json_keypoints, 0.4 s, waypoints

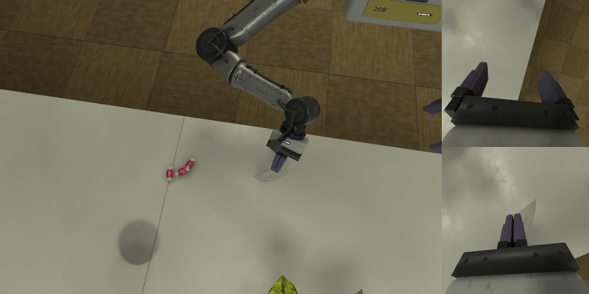R 532 -288 150, 61 -22 -76, -35 -94 0, 1. L 446 68 316, 3 -52 -86, -100 -8 2, 94. Base. Camera 969 -375 1160, -42 -7 -91, -16 99 0
{"right": {"points": [459.4, -261.1, 242.0, 535.9, -277.7, 150.4, 528.5, -297.9, 150.4]}, "left": {"points": [442.0, 130.0, 418.3, 388.7, 63.3, 316.5, 502.3, 72.7, 314.8]}, "base": [0.0, 0.0, 0.000]}

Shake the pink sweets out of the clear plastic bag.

{"right": {"points": [451.0, -287.3, 169.5, 527.2, -304.5, 77.9, 520.3, -323.3, 77.8]}, "left": {"points": [441.4, 129.3, 418.0, 388.1, 62.5, 316.3, 501.7, 71.9, 314.5]}, "base": [0.0, 0.1, 0.000]}
